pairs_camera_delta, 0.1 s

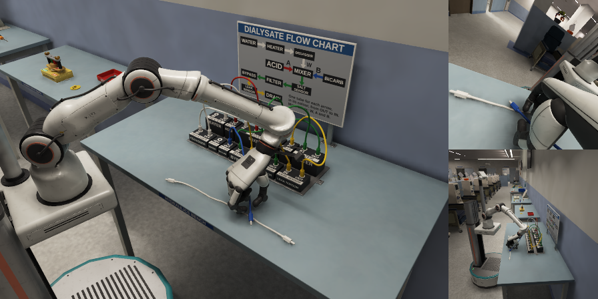R 81 189 1155, 8 84 53, -87 32 -38, 9, tips 24 45 154, 25 89 156, 9 61 105, -14 57 94, -30 55 85. Base. Camera 836, -5 -82 -57

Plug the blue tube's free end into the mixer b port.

position x=+0 y=+1 z=+1 rotation rx=+0.1 ry=+0.0 rz=-0.1 grip=-1 thumb thumb_x=+0 thumb_y=+0 thumb_z=+0 index index_x=+0 index_y=+0 index_z=+0 middle middle_x=+0 middle_y=+0 middle_z=+0 ring ring_x=+0 ring_y=+1 ring_z=-1 little little_x=-1 little_y=+1 little_z=-1 | base forward=+0 left=+0 turn_left=+0.0
